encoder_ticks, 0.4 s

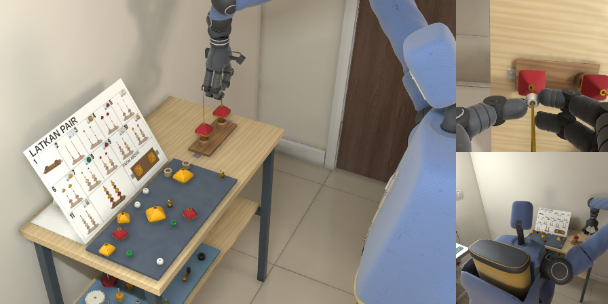R joints 132 38 -135 98 -70 30 52, 796 -336 902, 0 1 -100, 0 100 1, 10, tips 0 -17 158, 15 16 160, -15 14 159. Torso joints 465. Base. Camera -3 1176 1945, 36 -71 -60, -89 -46 1
3555,2477,514,3163,1256,2387,2644,10,0,-17,158,15,16,160,-15,14,159,465,0,0,2048

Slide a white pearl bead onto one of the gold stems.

3547,2482,516,3168,1262,2375,2649,12,0,-18,158,15,18,160,-15,16,159,465,0,0,2048
